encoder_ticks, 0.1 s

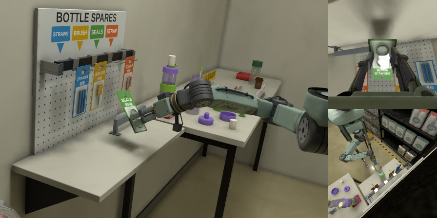R joints 68 80 -82 132 37 -79 72, 783 -33 112, 82 -6 -57, 13 99 9, 43. Torso joints 612. Base. Camera 234 986 508, 40 -87 -29, -88 -45 13
2821,2960,1117,3551,2474,1145,2873,43,612,0,0,2048

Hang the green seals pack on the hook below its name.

2911,2904,1066,3583,2268,1296,2852,39,612,0,0,2048
